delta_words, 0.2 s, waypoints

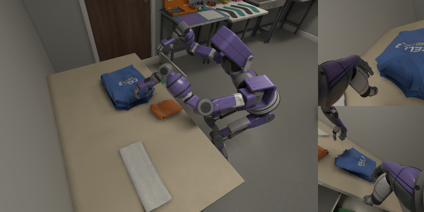R 49 711 1184, -20 98 -7, -92 -21 -33, 52, tips 15 13 124, 21 80 126, 4 81 125, -13 81 121. L -86 759 810, -14 99 -2, 98 14 12, 36, tips 14 -21 124, 21 -72 126, 4 -72 125, -13 -73 122. Base. Camera 1697, 1 73 69, 100 -2 0

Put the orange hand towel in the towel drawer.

R right 0 open 1t500500500i500500500m500500500r500500500 L right 0 open 1t500500500i500500500m500500500r500500500 B512532489
